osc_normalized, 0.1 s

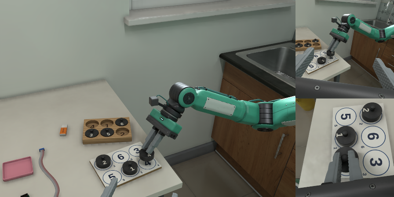R 678 -185 873, 41 52 -75, 79 -61 0, 13. L 611 153 1065, 1 -99 -13, -100 0 -6, 110. Camera 526 523 1521, 19 -83 -53, -97 -24 3

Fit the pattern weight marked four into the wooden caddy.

[0.092, -0.053, 0.057, 0.002, 0.008, -0.073, 1.00, 0.000, 0.000, 0.000, 0.000, 0.000, 0.000, -1.00]
